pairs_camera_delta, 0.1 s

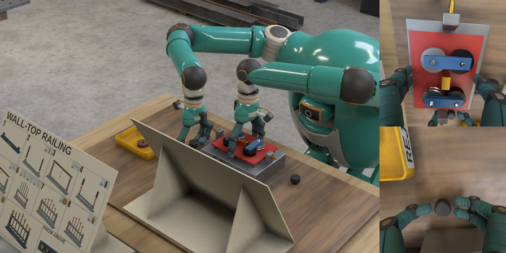R 12 60 1938, -1 86 52, 66 -39 64, 38, tips 0 -28 129, 12 27 131, -12 27 131. L 161 52 1841, -1 86 51, -65 38 -65, 111, tips 0 66 146, 12 -62 148, -12 -63 147. Base. Camera 1082, 1 -85 -52

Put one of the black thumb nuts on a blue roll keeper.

R: position x=+0 y=+0 z=+0 grip=-11 thumb thumb_x=+0 thumb_y=+7 thumb_z=+0 index index_x=+0 index_y=-5 index_z=+0 middle middle_x=+0 middle_y=-5 middle_z=+0 | L: grip=-14 thumb thumb_x=+0 thumb_y=-5 thumb_z=+1 index index_x=+0 index_y=+4 index_z=+0 middle middle_x=+0 middle_y=+3 middle_z=+0
